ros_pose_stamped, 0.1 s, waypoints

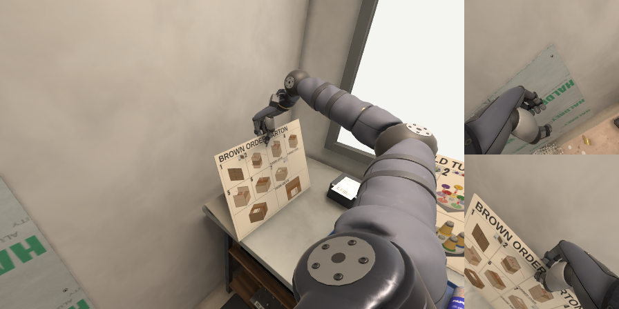R 434 -660 1043, -12 0 -99, 99 1 -12, 0, tips 14 39 124, 20 53 125, 5 51 124, -13 48 122, -27 53 109. L 491 119 1199, 0 0 -100, -99 14 0, 30, tips 15 -24 125, 21 -70 125, 4 -70 125, -12 -70 122, -27 -72 109. Base. Head -51 33. Camera 106 -70 1410, 53 -66 -54, -78 -62 0
right_pose: {position: {x: 0.4343, y: -0.6599, z: 1.0426}, orientation: {x: -0.702, y: -0.710, z: 0.042, w: 0.043}}
right_gripper: {position: 0.0000}
right_thumb: {thumb_x: 0.0145, thumb_y: 0.0393, thumb_z: 0.1235}
right_index: {index_x: 0.0198, index_y: 0.0527, index_z: 0.1249}
right_middle: {middle_x: 0.0046, middle_y: 0.0510, middle_z: 0.1239}
right_ring: {ring_x: -0.0130, ring_y: 0.0480, ring_z: 0.1216}
right_little: {little_x: -0.0269, little_y: 0.0533, little_z: 0.1085}
left_pose: {position: {x: 0.4907, y: 0.1192, z: 1.1993}, orientation: {x: -0.657, y: 0.754, z: -0.001, w: 0.001}}
left_gripper: {position: 0.0302}
left_thumb: {thumb_x: 0.0152, thumb_y: -0.0244, thumb_z: 0.1245}
left_index: {index_x: 0.0209, index_y: -0.0696, index_z: 0.1254}
left_middle: {middle_x: 0.0041, middle_y: -0.0697, middle_z: 0.1249}
left_ring: {ring_x: -0.0124, ring_y: -0.0699, ring_z: 0.1217}
left_little: {little_x: -0.0274, little_y: -0.0718, little_z: 0.1092}
base: {forward: 0.0000, left: 0.0000, turn_left: 0.000}
head: {pan: -0.897, tilt: 0.570}

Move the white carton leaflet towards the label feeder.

right_pose: {position: {x: 0.4436, y: -0.6612, z: 1.0373}, orientation: {x: -0.702, y: -0.710, z: 0.042, w: 0.041}}
right_gripper: {position: 0.0003}
right_thumb: {thumb_x: 0.0137, thumb_y: 0.0623, thumb_z: 0.1135}
right_index: {index_x: 0.0196, index_y: 0.0375, index_z: 0.1181}
right_middle: {middle_x: 0.0048, middle_y: 0.0477, middle_z: 0.1223}
right_ring: {ring_x: -0.0115, ring_y: 0.0443, ring_z: 0.1198}
right_little: {little_x: -0.0279, little_y: 0.0541, little_z: 0.1094}
left_pose: {position: {x: 0.4915, y: 0.1193, z: 1.1993}, orientation: {x: -0.657, y: 0.754, z: -0.001, w: 0.001}}
left_gripper: {position: 0.0293}
left_thumb: {thumb_x: 0.0152, thumb_y: -0.0245, thumb_z: 0.1245}
left_index: {index_x: 0.0209, index_y: -0.0694, index_z: 0.1251}
left_middle: {middle_x: 0.0041, middle_y: -0.0703, middle_z: 0.1254}
left_ring: {ring_x: -0.0124, ring_y: -0.0698, ring_z: 0.1217}
left_little: {little_x: -0.0273, little_y: -0.0715, little_z: 0.1091}
base: {forward: 0.0000, left: 0.0000, turn_left: 0.001}
